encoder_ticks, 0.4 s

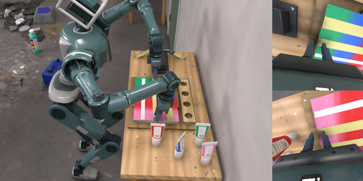R joints 107 67 -98 94 -77 109 -152, 413 -388 59, -22 -1 -98, -1 100 -1, 26. L joints 126 -2 -117 87 -50 69 73, 407 -69 57, 1 0 -100, 1 -100 0, 26. Torso joints 258. Base. Camera 345 -1282 957, -2 77 -64, 100 4 1
3262,2808,939,3120,1169,3285,322,26,3481,2022,721,3034,1481,2839,2881,26,258,0,0,2048

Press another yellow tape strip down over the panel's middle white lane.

3294,2809,952,3253,1165,3205,447,26,3465,1921,751,2893,1506,2893,2873,26,258,0,0,2048
